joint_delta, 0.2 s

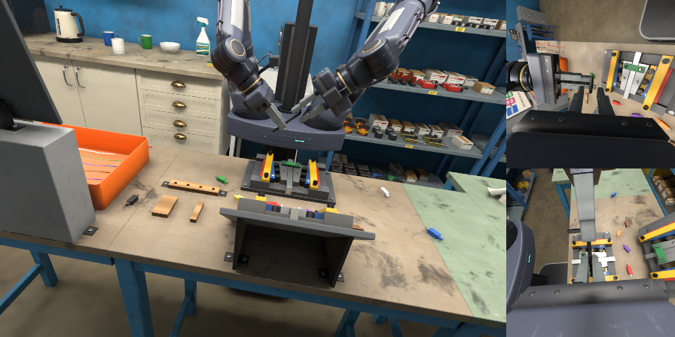R joints -32 28 -29 107 48 56 66, 432 -19 186, 0 71 -71, 100 1 0, 6. L joints -2 22 11 104 25 53 -3, 434 24 221, -1 -70 -71, 0 71 -70, 24. Torso joints 580. Base. Camera 1174 -26 487, -85 -6 -52, -14 99 10

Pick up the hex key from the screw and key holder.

R500500500500500500500494 L491519504509504468497500
